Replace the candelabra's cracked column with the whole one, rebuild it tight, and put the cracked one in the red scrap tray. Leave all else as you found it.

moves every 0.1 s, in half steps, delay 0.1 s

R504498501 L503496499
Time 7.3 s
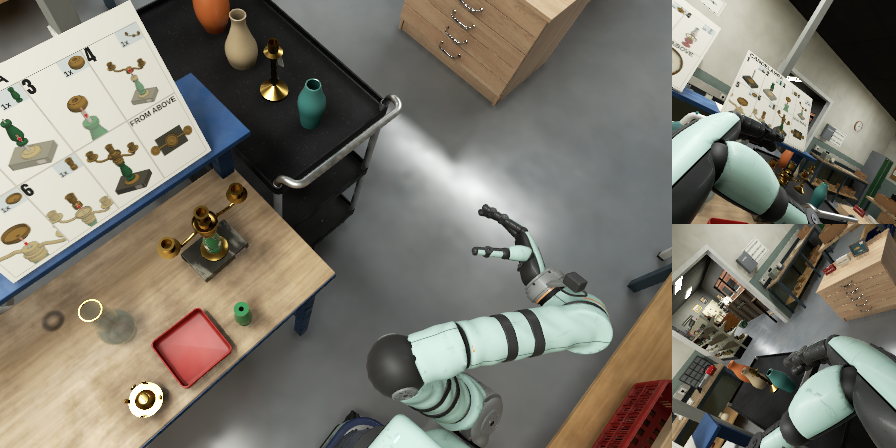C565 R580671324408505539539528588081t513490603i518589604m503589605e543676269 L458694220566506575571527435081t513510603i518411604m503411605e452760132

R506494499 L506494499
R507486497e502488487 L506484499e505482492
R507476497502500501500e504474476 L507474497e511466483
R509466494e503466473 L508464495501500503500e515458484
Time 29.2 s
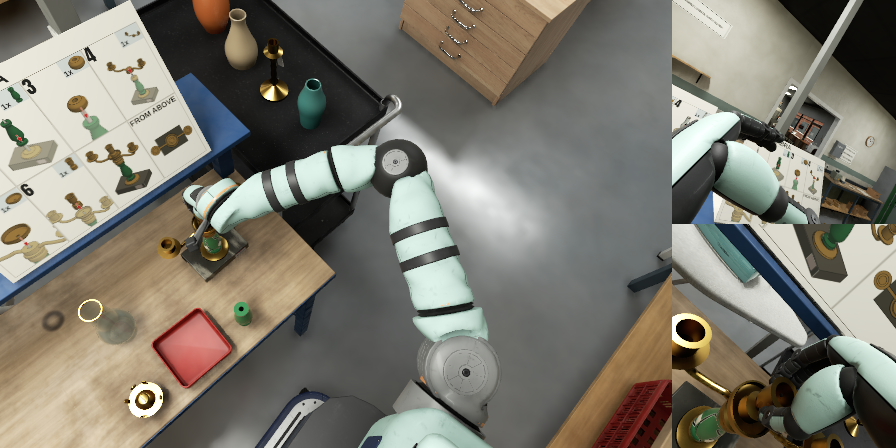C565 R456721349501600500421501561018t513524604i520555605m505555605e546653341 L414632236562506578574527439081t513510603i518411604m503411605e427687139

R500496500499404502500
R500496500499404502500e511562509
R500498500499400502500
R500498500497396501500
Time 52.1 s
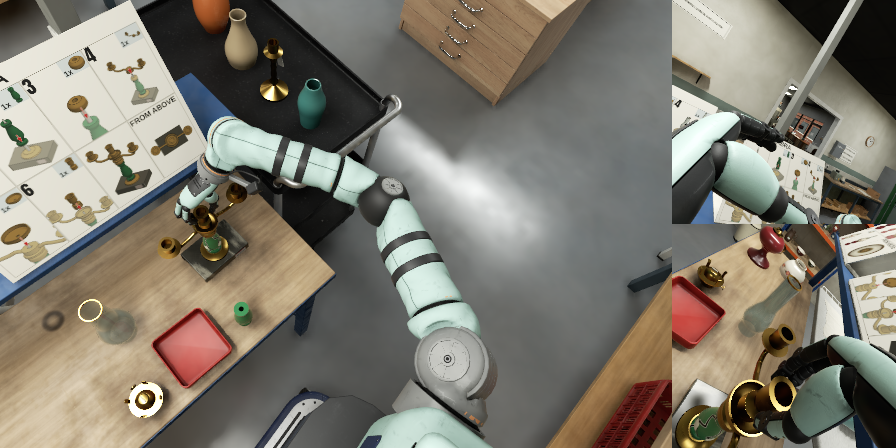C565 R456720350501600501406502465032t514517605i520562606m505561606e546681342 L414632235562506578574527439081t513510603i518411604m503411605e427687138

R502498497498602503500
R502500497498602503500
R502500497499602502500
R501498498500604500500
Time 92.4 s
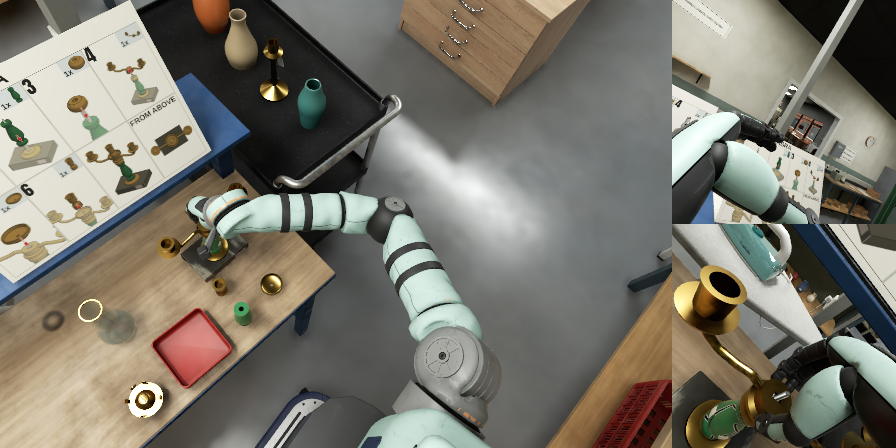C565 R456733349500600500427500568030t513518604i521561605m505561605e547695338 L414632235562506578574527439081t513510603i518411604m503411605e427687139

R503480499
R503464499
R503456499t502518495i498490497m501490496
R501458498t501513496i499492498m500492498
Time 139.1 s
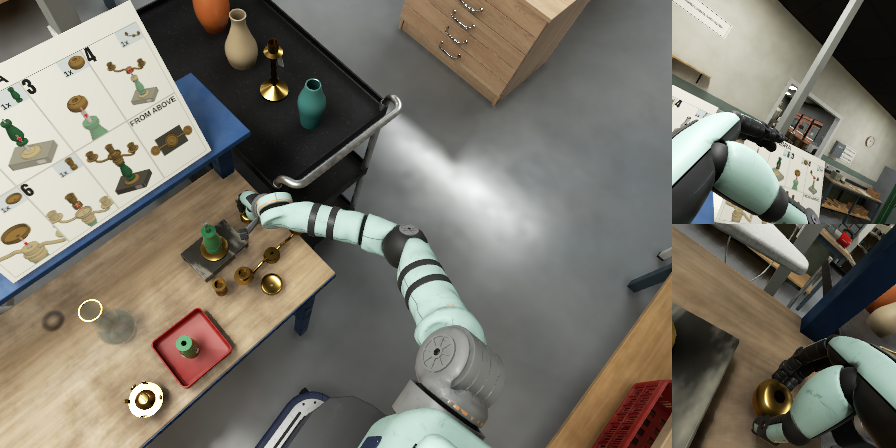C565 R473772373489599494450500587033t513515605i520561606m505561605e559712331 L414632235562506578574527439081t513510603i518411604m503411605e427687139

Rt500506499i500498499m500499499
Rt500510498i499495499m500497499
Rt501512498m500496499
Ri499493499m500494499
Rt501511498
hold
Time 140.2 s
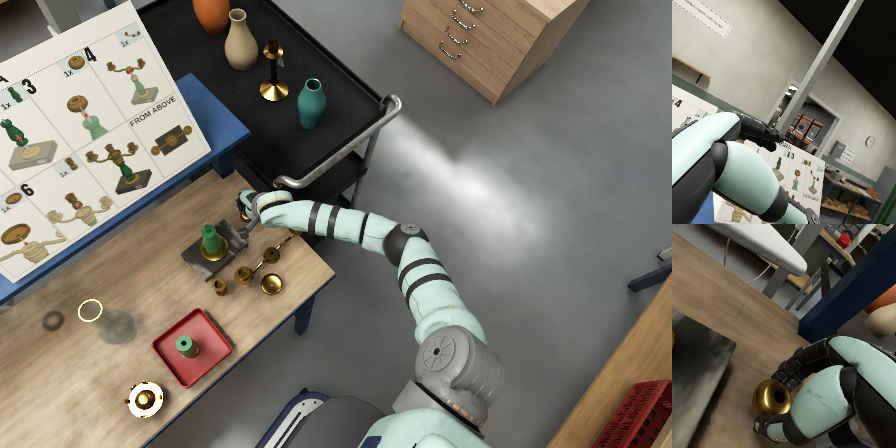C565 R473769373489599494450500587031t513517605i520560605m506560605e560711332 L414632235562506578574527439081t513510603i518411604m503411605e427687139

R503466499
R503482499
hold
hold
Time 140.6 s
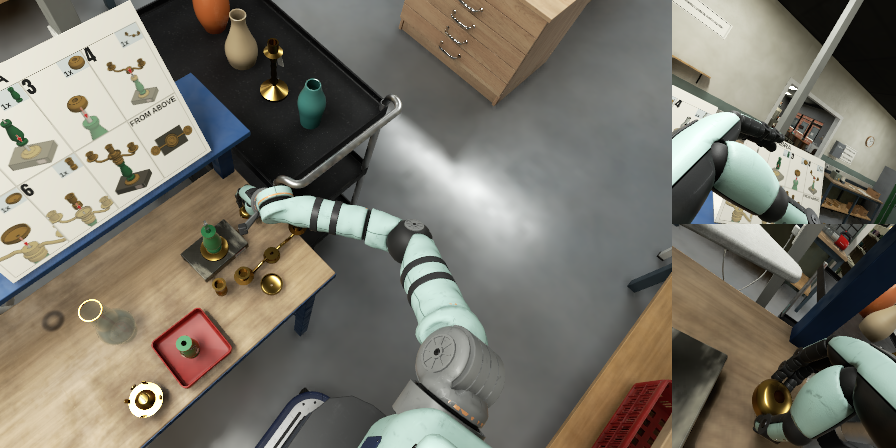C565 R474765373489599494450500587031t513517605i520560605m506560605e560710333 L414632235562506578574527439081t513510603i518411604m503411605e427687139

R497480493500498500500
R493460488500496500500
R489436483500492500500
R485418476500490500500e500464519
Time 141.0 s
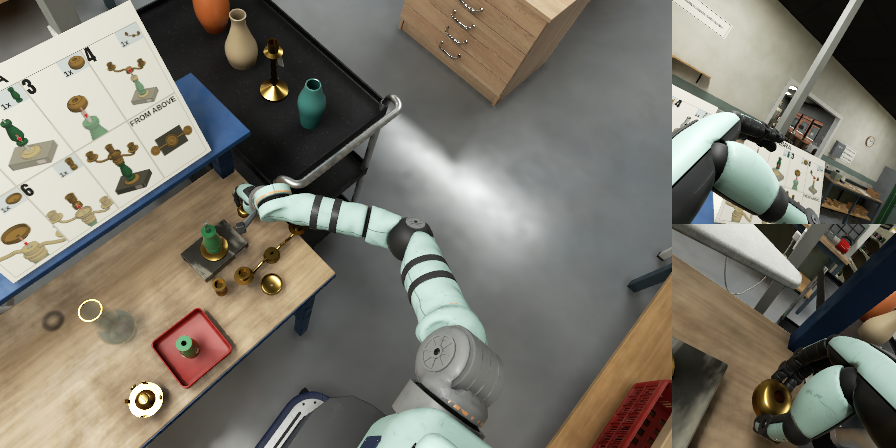C565 R472757371489599494447500585031t513517605i520560605m506560605e561707335 L414632236562506578574527439081t513510603i518411604m503411605e427687139

R481408474500488500500
R481406474500488500500
R481406474498488499500
R481404474498488499500
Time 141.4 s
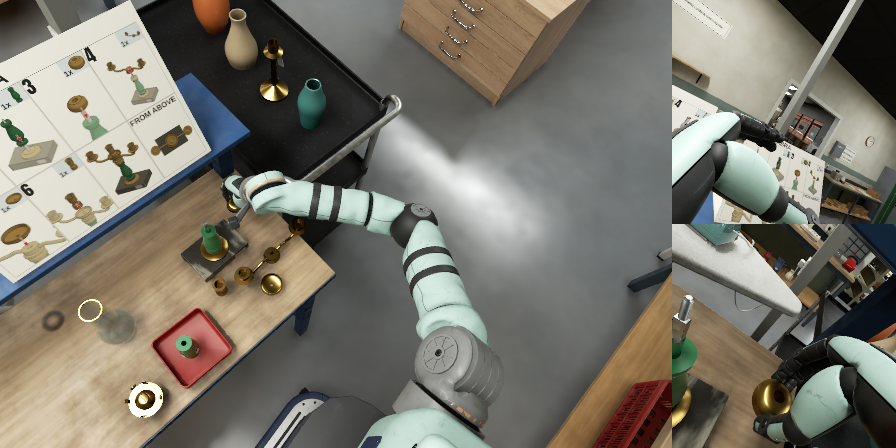C565 R468740366490599493441499581031t513517605i520560605m506560605e561701338 L414632235562506578574527439081t513510603i518411604m503411605e427687139

R481404471500488500500
R479414467500490500500
R468450453498492499500
R456486440499494502500
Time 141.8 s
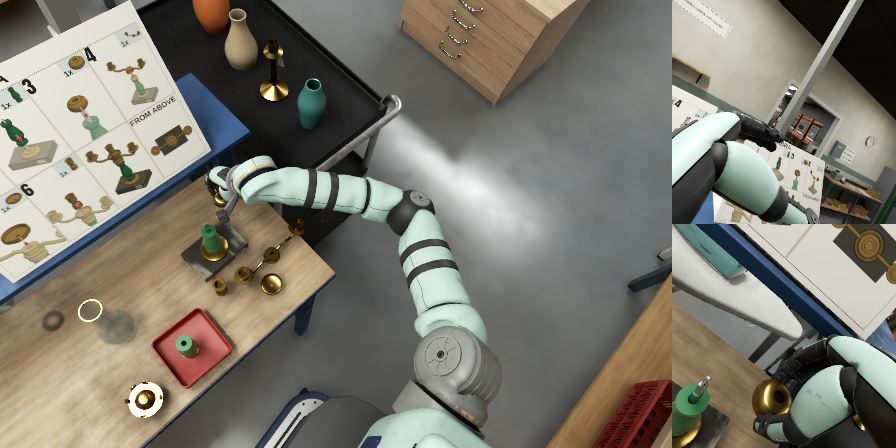C565 R462722358491599492434500575031t513517605i520560605m506560605e555692340 L414632235562506578574527439081t513510603i518411604m503411605e427687139

R461502446499496502500
R474504464
R489500481500498500500
hold
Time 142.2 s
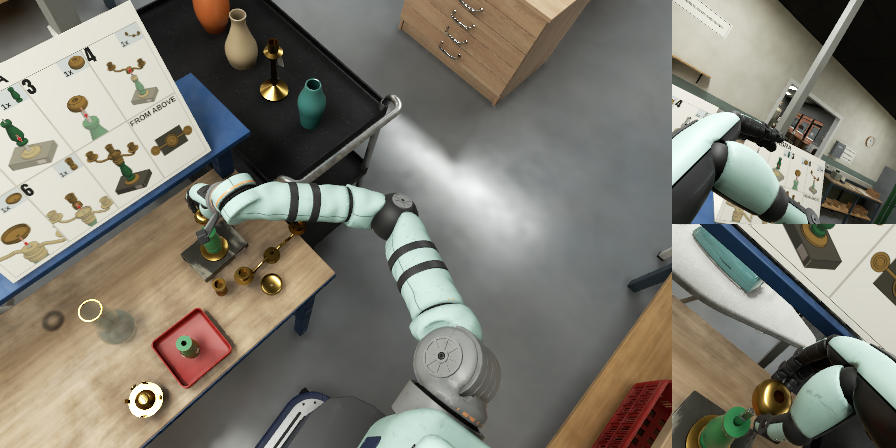C565 R455723350491599492433500574031t513517605i520560605m506560605e549694339 L414632235562506578574527439081t513510603i518411604m503411605e427687139

hold
hold
hold
hold
R501504498
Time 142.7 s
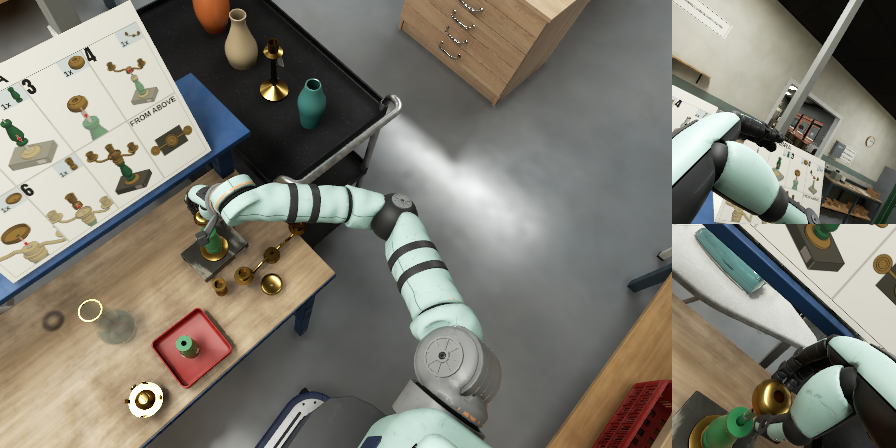C565 R456723350491599492433500574031t513517605i520560605m506560605e549694339 L414632235562506578574527439081t513510603i518411604m503411605e427687139

R501510498
R502512501t502511498m499494498
R503510502
hold
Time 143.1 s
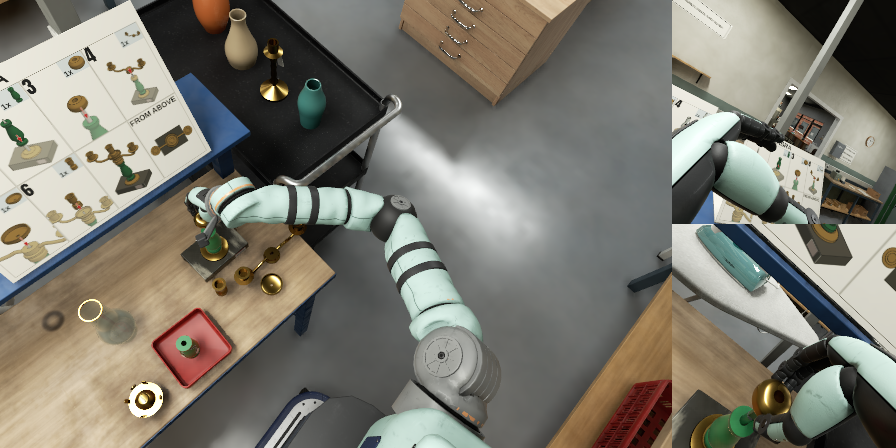C565 R455725350491599492433500574031t513517605i520560605m505560605e549695339 L414632235562506578574527439081t513510603i518411604m503411605e427687139

hold
hold
hold
R503504499
R504512498
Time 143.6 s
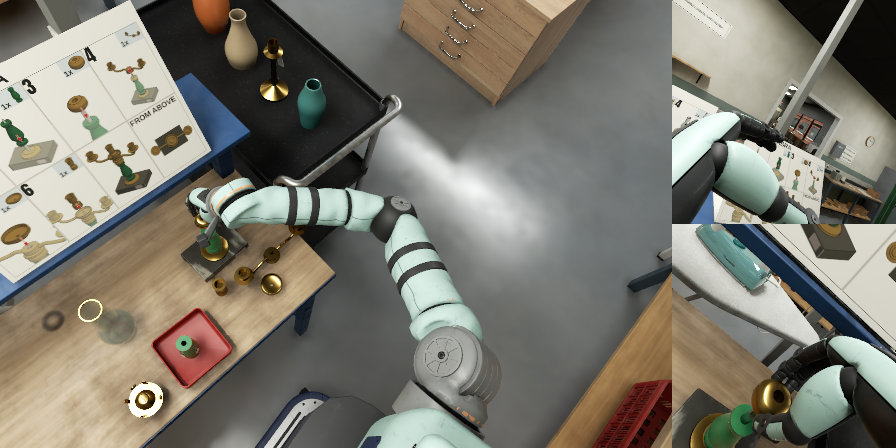C565 R455726350491599492433500574031t514517605i520560605m505560605e549696338 L414632235562506578574527439081t513510603i518411604m503411605e427687139

R504514498
R503512499
R503514499
R501516498
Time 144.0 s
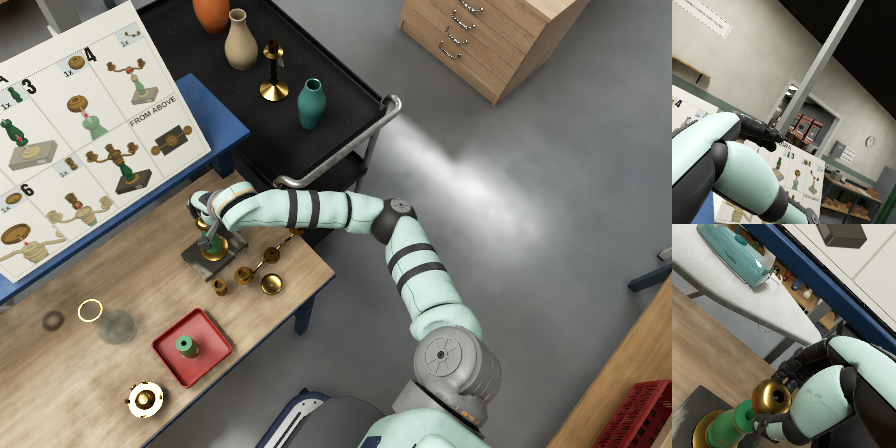C565 R456730350491599492433500574031t514517605i520560605m505560605e550697338 L414632235562506578574527439081t513510603i518411604m503411605e427687139

R501522498
R503528499t500512498m501496499
R503526499
R503518499
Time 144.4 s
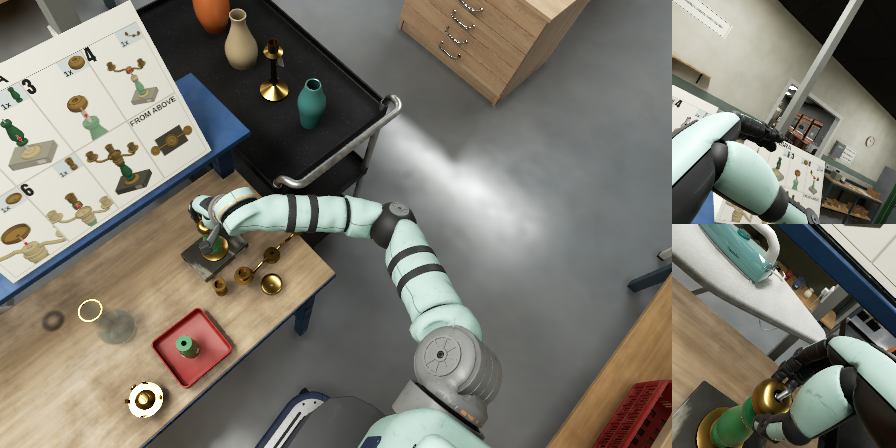C565 R456735350491599492433500574031t514517605i520560605m505559605e550700337 L414632235562506578574527439081t513510603i518411604m503411605e427687139

R503506499
hold
hold
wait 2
R503498499t500506499i500497499m500498499
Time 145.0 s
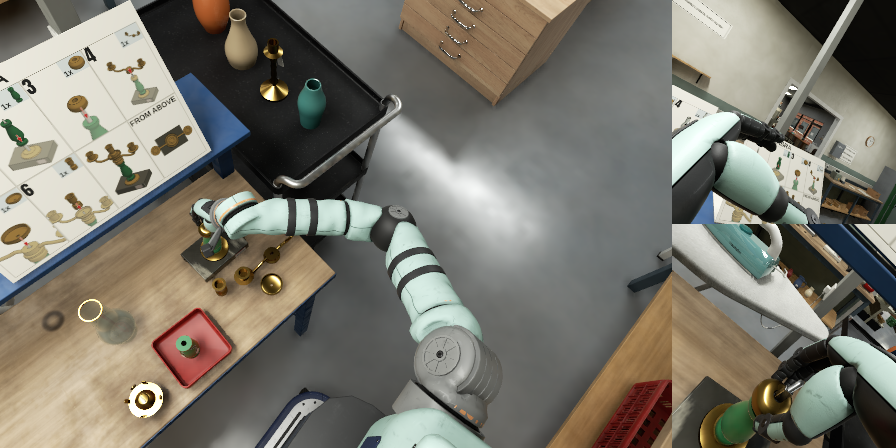C565 R456738349491599492433500574031t513517605i520560605m506560605e550701336 L414632235562506578574527439081t513510603i518411604m503411605e427687139

Rt501500500i500499500m500499500
Rt500499500i500501500m500501500
Rt500498500i500502500m500502500
Rt500498500i500503500m500503500
Rt500497500i500503500m500503500
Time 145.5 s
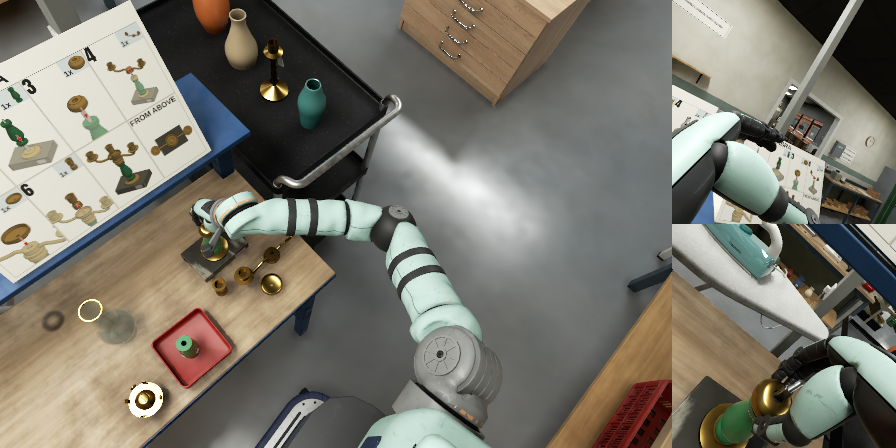C565 R456738350491599492433500574035t513514605i520562605m506562605e550701336 L414632235562506578574527439081t513510603i518411604m503411605e427687139

Rt500493500i500508500m500508500
Ri500508500m500508500
hold
hold
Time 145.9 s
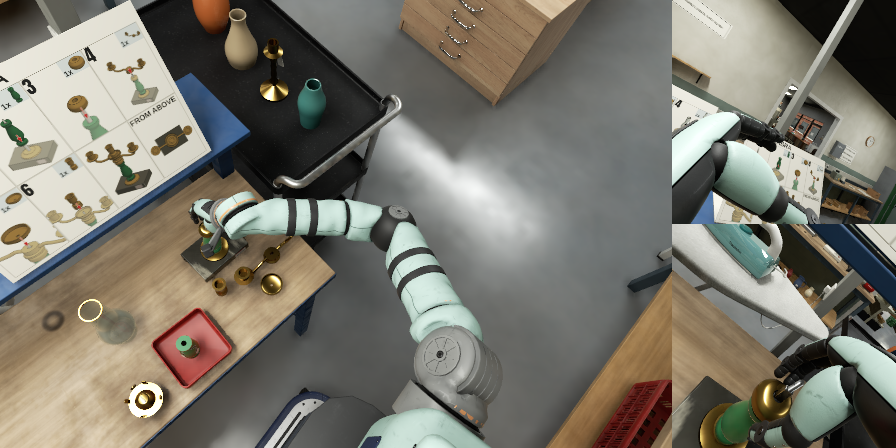C565 R456738350491599492433500574048t513509605i520570606m506569605e550701336 L414632235562506578574527439081t513510603i518411604m503411605e427687139

hold
hold
R503484502
R505464503
R512444503
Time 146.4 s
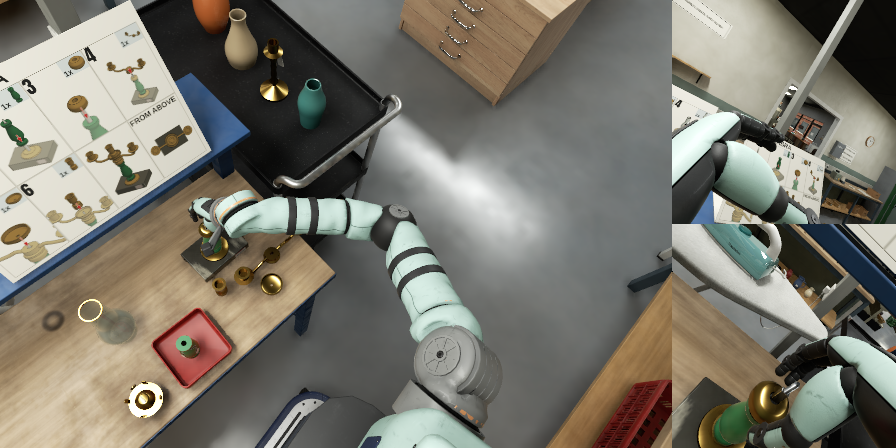C565 R456736350491599492433500574051t513507605i520571605m506571605e550701337 L414632235562506578574527439081t513510603i518411604m503411605e427687139

R524426504
R548438500501498498500
R580470495503496495500
R592514491504496493500
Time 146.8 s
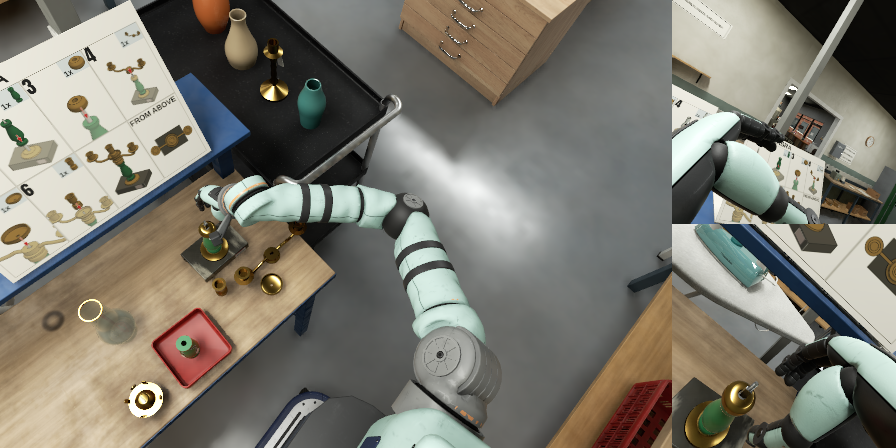C565 R463724350492599493432500573051t513507605i520571605m506571605e555694340 L414632235562506578574527439081t513510603i518411604m503411605e427687139

R579556492506494494500
R564582494504494493500
R557592494504496493500
R552594493504496493500
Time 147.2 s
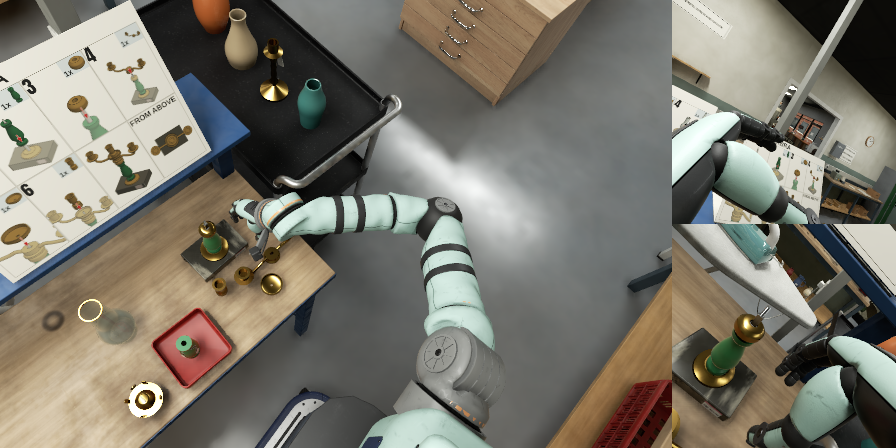C565 R481740349497600497429500570051t513507605i520571605m506571605e574698338 L414632235562506578574527439081t513510603i518411604m503411605e427687139

R552592493503494495500
R542580494505496496500
R527560496504498498500
R513536499
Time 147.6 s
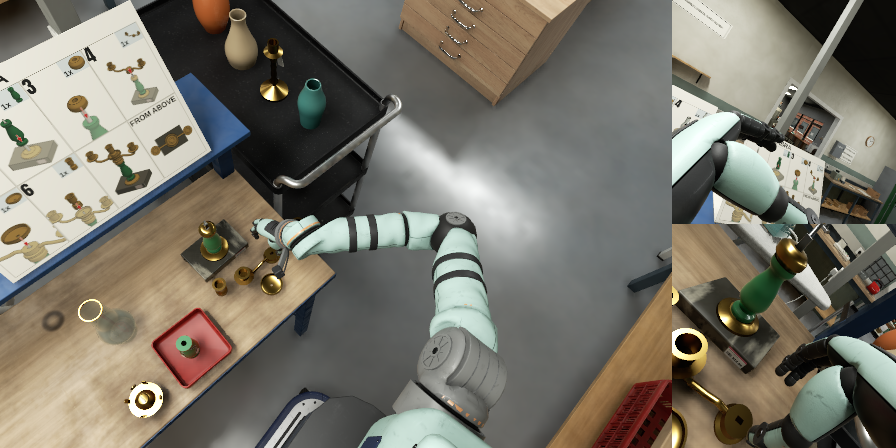C565 R490757348500600500427500568051t513507605i520571605m506571605e581704334 L414632235562506578574527439081t513510603i518411604m503411605e427687139

R506514499
hold
hold
hold
R501510498t500502500m500499500
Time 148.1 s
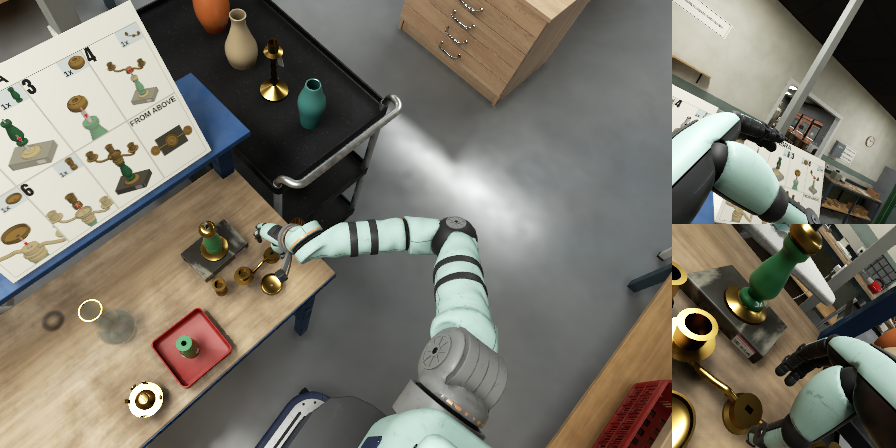C565 R490760348500600500427500568051t513507605i520571605m506571605e581705334 L414632235562506578574527439081t513510603i518411604m503411605e427687139

R501526498t500506500i499497500m500497500
R503540499t500501500i499500500m500499500
R501544498t500505500i500497500m500497500
R500536500t500499500i500499500m499500500
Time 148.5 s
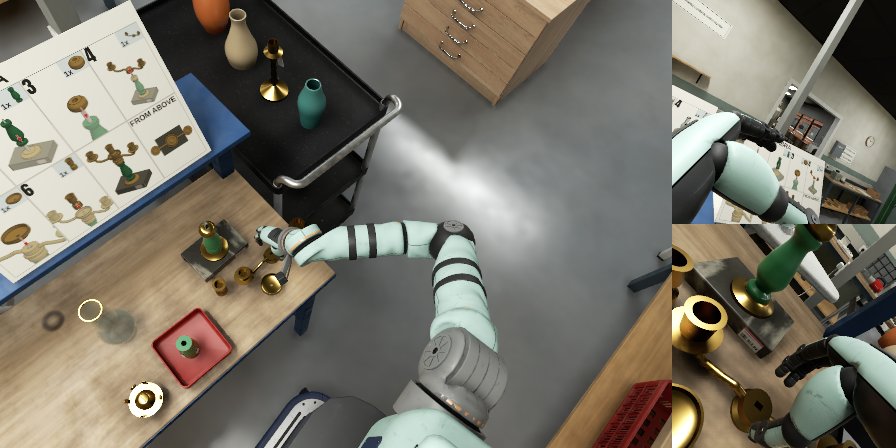C565 R490767348500600500427500568047t513511605i520570605m506569605e581709331 L414632235562506578574527439081t513510603i518411604m503411605e427687139

R503524499m499500500
R503510499m500501500
hold
hold
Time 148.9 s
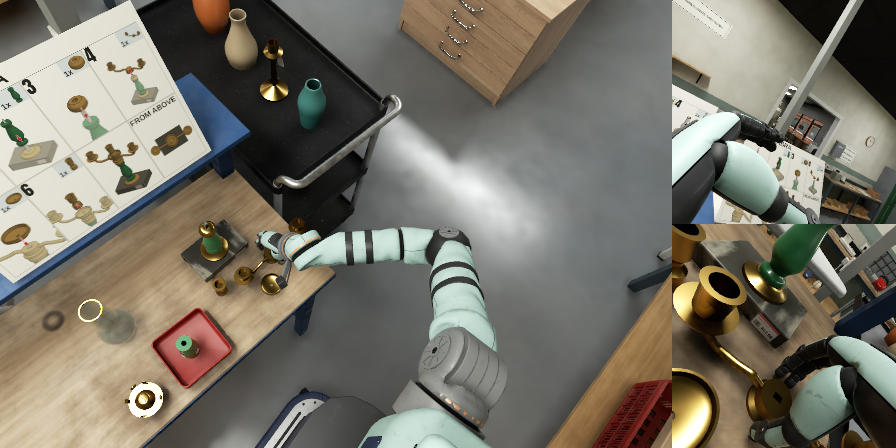C565 R490771348500600500427500568046t513510605i520569605m505569605e580711330 L414632235562506578574527439081t513510603i518411604m503411605e427687139

Rt500502500i500497500m500497500
Rt500505500i500495500m500495500
Rm500495500
Rt500505500i500495500m500495500
Rt500504500i500495500m500495500
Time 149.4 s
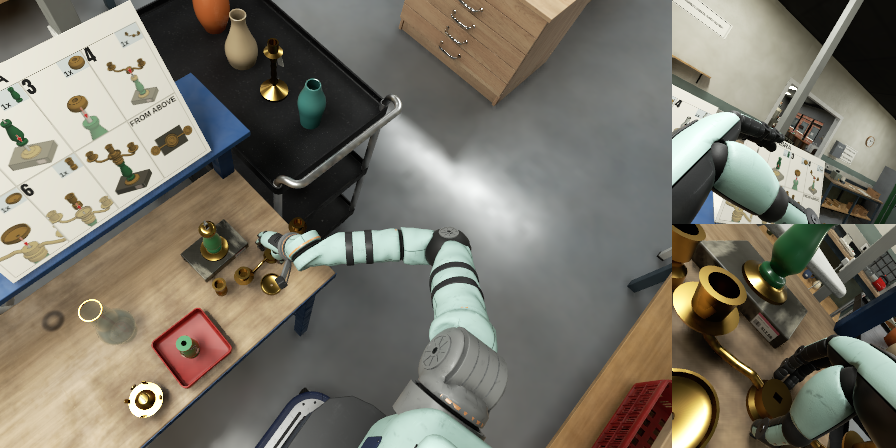C565 R490771348500600500427500568038t513514605i520565606m505565605e580711330 L414632235562506578574527439081t513510603i518411604m503411605e427687139

Rt500504500i500495500m500495500
Rt500499500i500499500m500494500
Rt500510498i500495499m500496498
Rt501520495i499490498m500492497
Rt502525493i499489497m500491496
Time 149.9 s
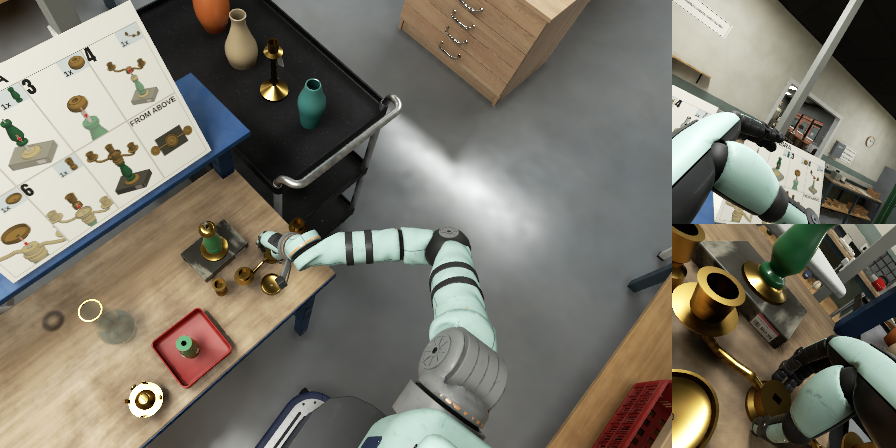C565 R490771348500600500427500568031t513517605i520561605m505560605e580711330 L414632235562506578574527439081t513510603i518411604m503411605e427687139

Rt501520495i499491498m500492497
Rt502521495i499490498m500490497
hold
Rt502521494
Rt502522494i498489498m499489497
Ri498489497
Rt502523493m500489496
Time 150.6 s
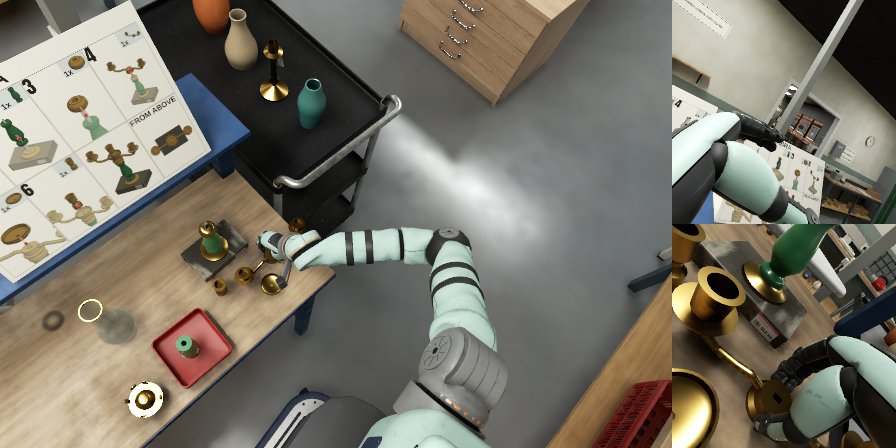C565 R490771348500600500427500568030t513517605i520560606m505560606e580711330 L414632235562506578574527439081t513510603i518411604m503411605e427687139

hold
hold
hold
R501496498
R501488498
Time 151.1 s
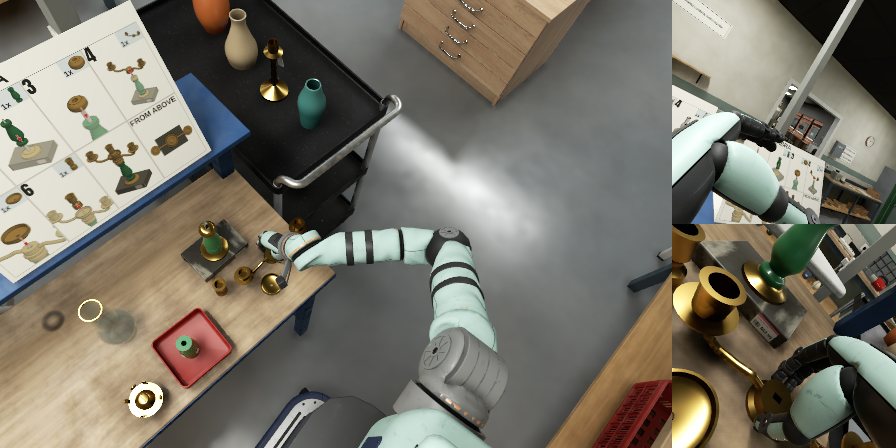C565 R490771348500600500427500568030t513518604i520560605m505561605e580711330 L414632235562506578574527439081t513510603i518411604m503411605e427687139

R501476498
R501464498t502524493i498487497m499487496
R501462498t503527491i498486496m499486494
R503472499
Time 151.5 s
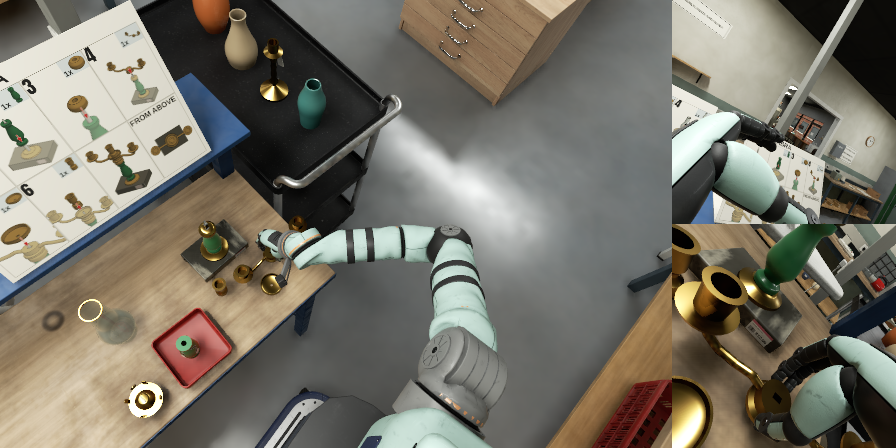C565 R490767348500600500427500568030t513518604i520560605m505561605e581709331 L414632236562506578574527439081t513510603i518411604m503411605e427687139

Rm500486495
hold
hold
R494478498
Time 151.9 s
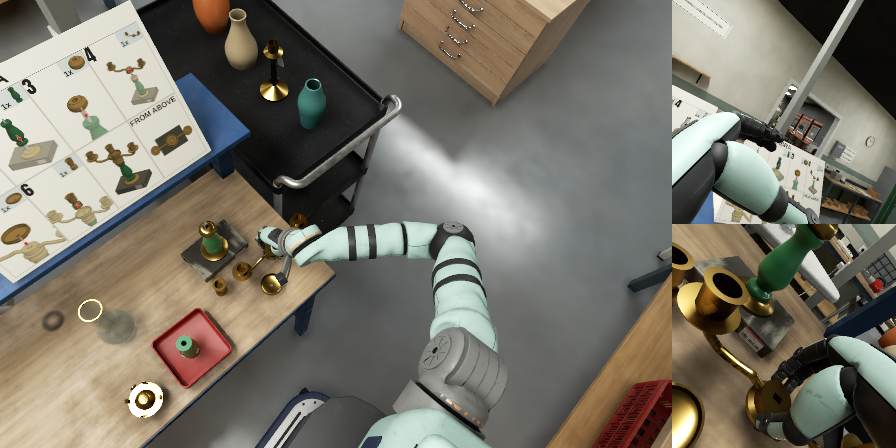C565 R490764348500600500427500568029t513518604i520560605m505560605e581708332 L414632235562506578574527439081t513510603i518411604m503411605e427687139

R486458500e486480515
R476434501
R469416499499498502500
R465406499
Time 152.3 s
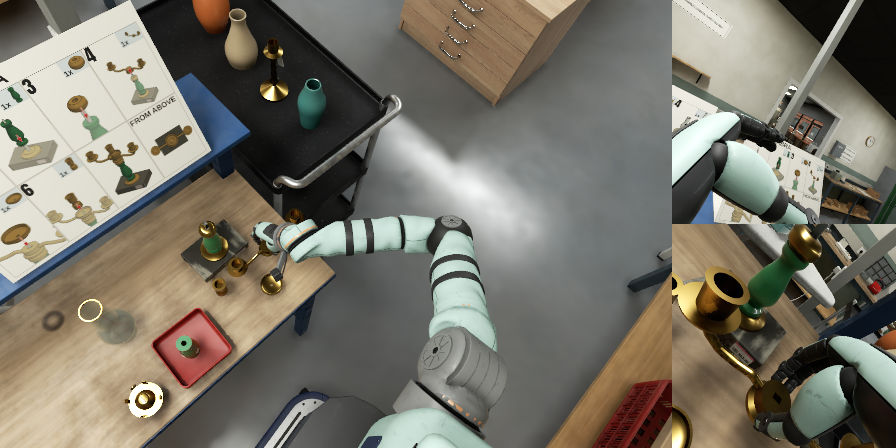C565 R487757348500600500427500568029t513518604i520560605m505560605e578704335 L414632236562506578574527439081t513510603i518411604m503411605e427687139

R464402500
R464404500501500503500
R464404500
R460406500
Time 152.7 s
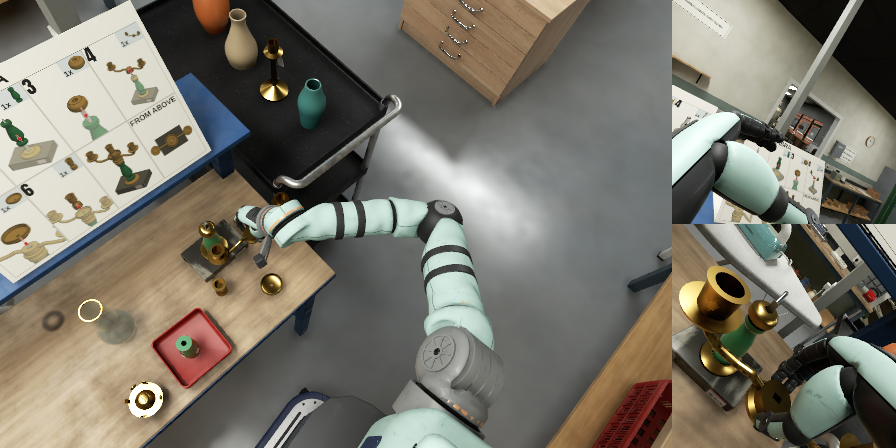C565 R477734348498600500426499567029t513518604i520560605m505560605e569695340 L414632236562506578574527439081t513510603i518411604m503411605e427687139

R451418502
R434452502499498502500
R420484502
R432500501
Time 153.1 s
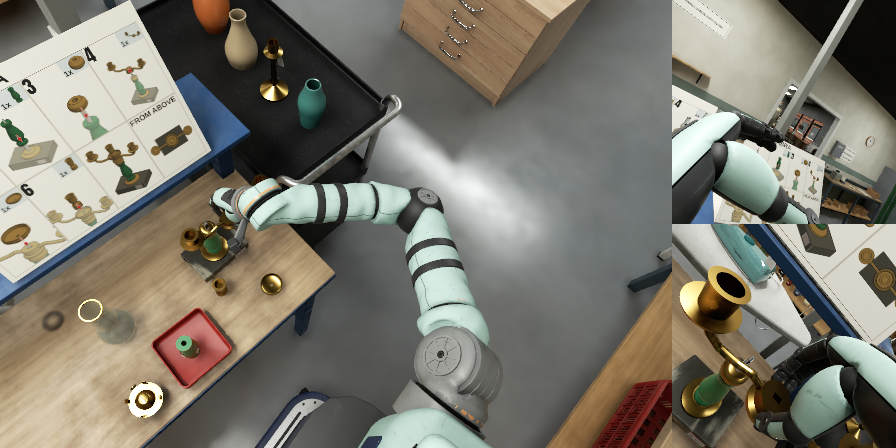C565 R464721349498600499426499567029t513518604i520560605m505560605e554692340 L414632235562506578574527439081t513510603i518411604m503411605e427687139

R455502499
R479500499
hold
hold
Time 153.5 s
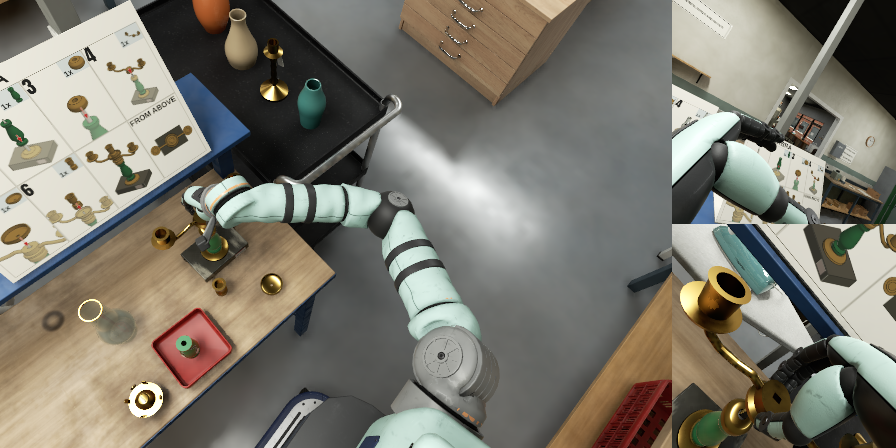C565 R455722349498600499426499567029t513518604i520560605m505560605e547692339 L413632235562506578574527439081t513510603i518411604m503411605e427687139

R504496501502500501500
hold
R501498498
R501502498504500501500
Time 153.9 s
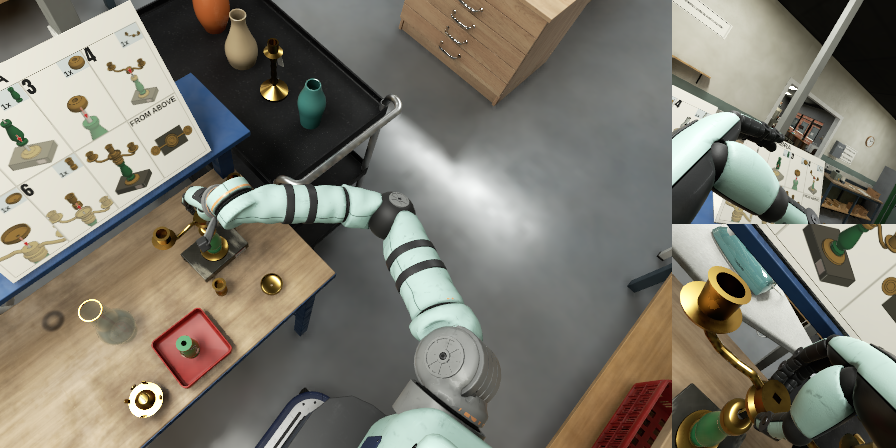C565 R456722349497600500426498567029t513518604i520560605m505560605e548692339 L414632235562506578574527439081t513510603i518411604m503411605e427687139

R502506497510500499500
R504506498
R503506499503500499500
R503506499
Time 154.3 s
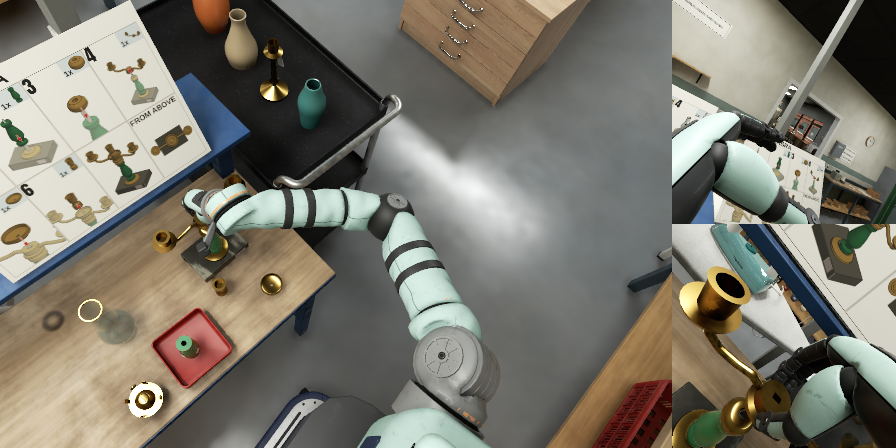C565 R455724349498600504426495567029t513518604i520560605m505560605e548694339 L414632235562506578574527439081t513510603i518411604m503411605e427687139

R503504499
Rt501526492i498487497
hold
hold
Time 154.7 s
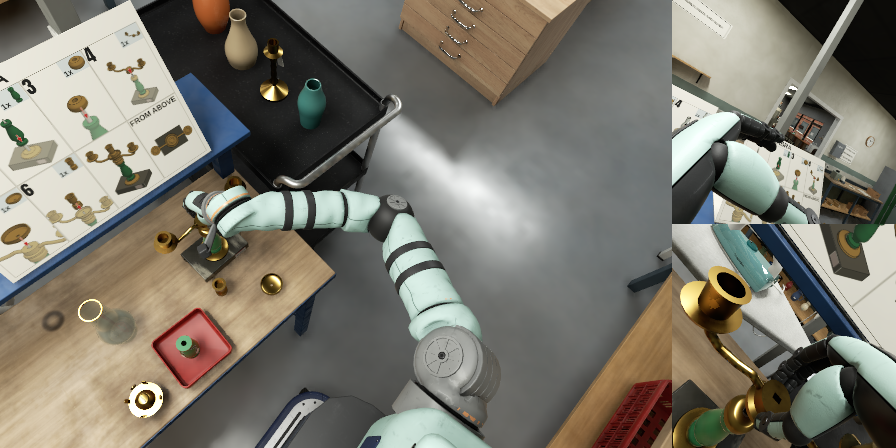C565 R455725349498600505426495567029t513518604i520560605m505560605e548694338 L414632235562506578574527439081t513510603i518411604m503411605e427687139

hold
hold
hold
hold
R504502498
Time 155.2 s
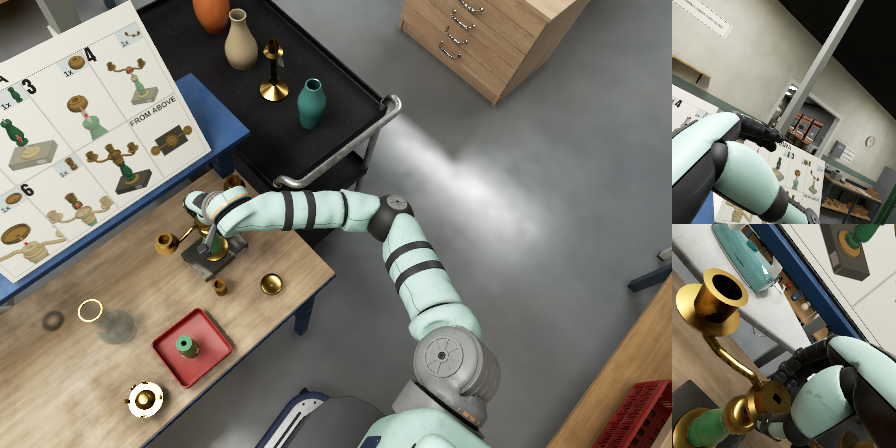C565 R455725349498600505426495567029t512518604i520560605m505560605e548694338 L414632235562506578574527439081t513510603i518411604m503411605e427687139

R504508498
R504510498
R504510498t503526491m500486494
R503510499
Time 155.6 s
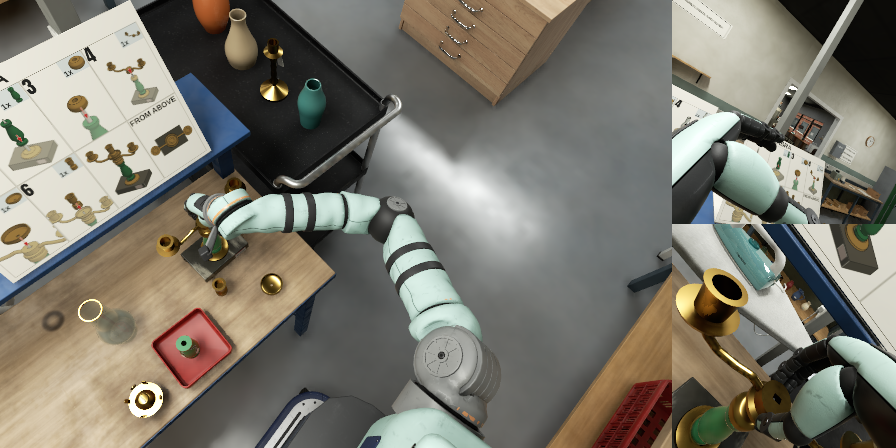C565 R456728349498600505426495567029t512518604i520560605m505560605e548695338 L414632235562506578574527439081t513510603i518411604m503411605e427687139

R503510499
R503512499
R503510499
R503504499
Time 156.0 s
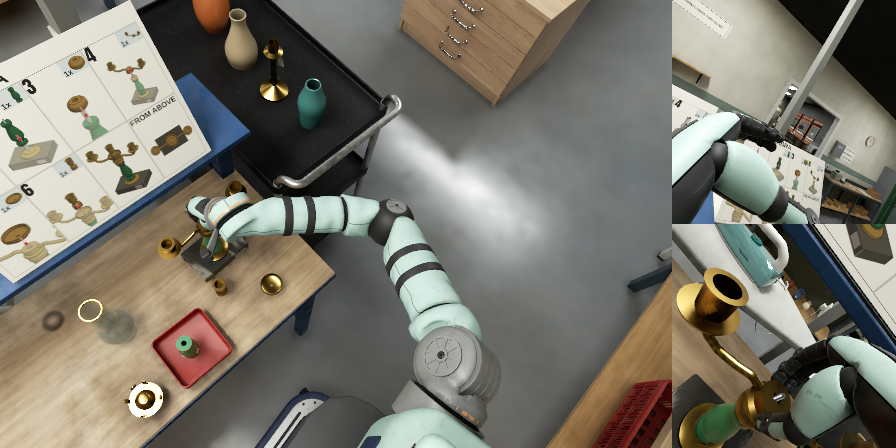C565 R456732349498600505426495567029t513518604i520560605m505560605e548697337 L414632235562506578574527439081t513510603i518411604m503411605e427687139

hold
hold
hold
Rt501514497i499493499m500493498
R503496499t501500500i500499500m500499500
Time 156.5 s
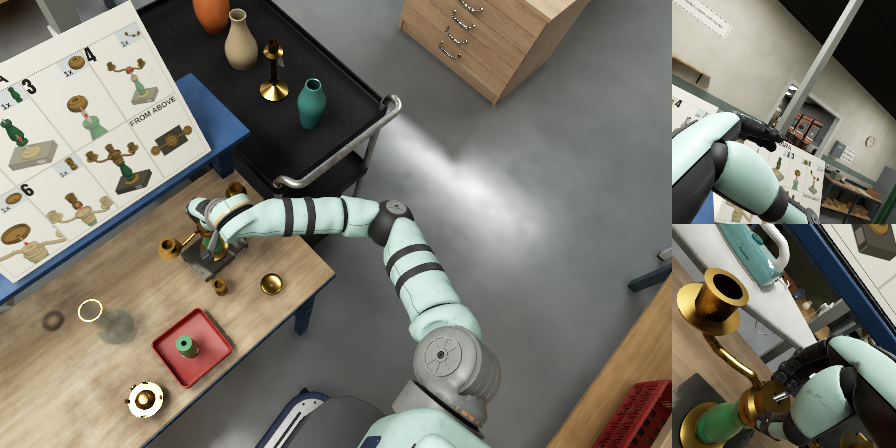C565 R456732349498600505426495567029t513518604i520560605m505560605e548698337 L414632235562506578574527439081t513510603i518411604m503411605e427687139

Rt500499500i500501500m500501500
Rt500499500i500501500m500502500
Rt500499500i500502500m500503500
Rt500498500i500503500m500503500
Rt500491500i500508500m500508500
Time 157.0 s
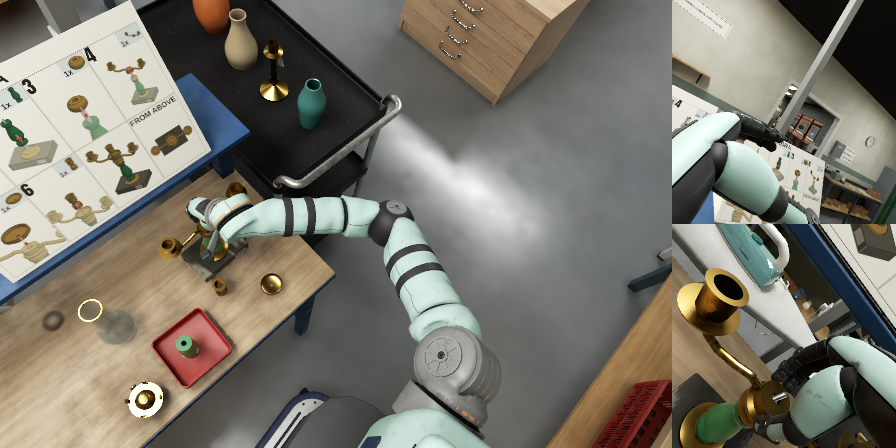C565 R456732349498600505426495567034t513516605i520562606m505563606e548698337 L414632235562506578574527439081t513510603i518411604m503411605e427687139

Rt500488500i500513500m500512500
Rt500486500i500514500m500514500
hold
Rm500505499
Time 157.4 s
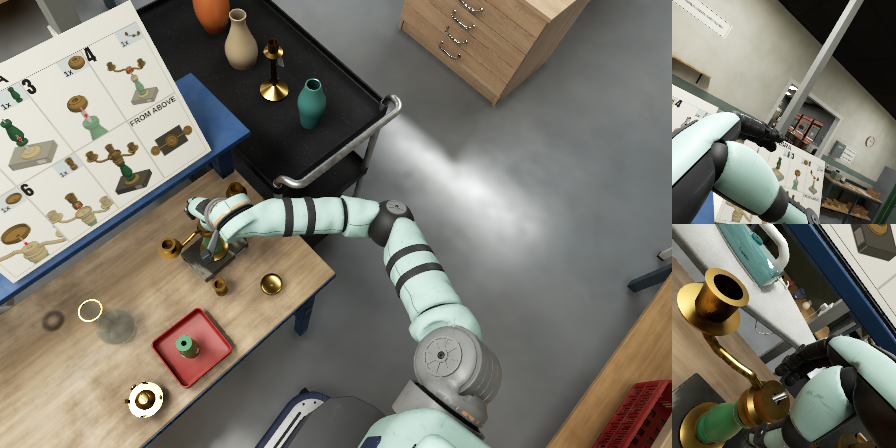C565 R456732349498600505426495567056t513505605i521574606m505574606e548698337 L414632235562506578574527439081t513510603i518411604m503411605e427687139

hold
R504486498
R505466496
R519454489500502500500
